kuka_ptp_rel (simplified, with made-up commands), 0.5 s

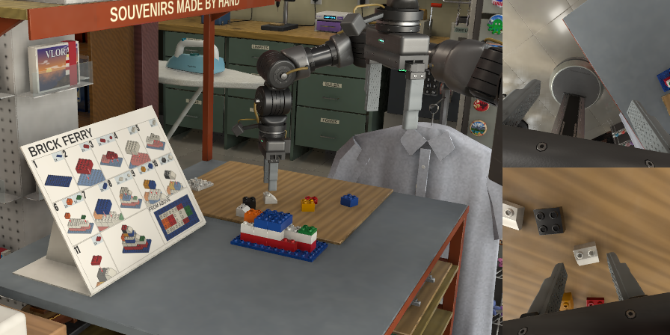R joints 112 77 -131 79 -72 9 -80, 400 -670 61, 0 0 -100, -15 -99 0, 51. L joints 155 -7 -136 95 -25 60 -159, 457 5 398, 0 0 -100, 0 -100 0, 110. Torso joints 726. Base. Camera 992 965 639, -30 -91 -30, -95 30 3

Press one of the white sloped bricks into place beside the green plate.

R: PTP_REL {A1 -9.18, A2 -0.24, A3 5.36, A4 -1.47, A5 3.79, A6 -0.71, A7 -0.23}
L: PTP_REL {A1 -0.03, A2 0.08, A3 0.05, A4 0.25, A5 0.01, A6 -0.25, A7 0.07}
SET_torso({t1 1.2})
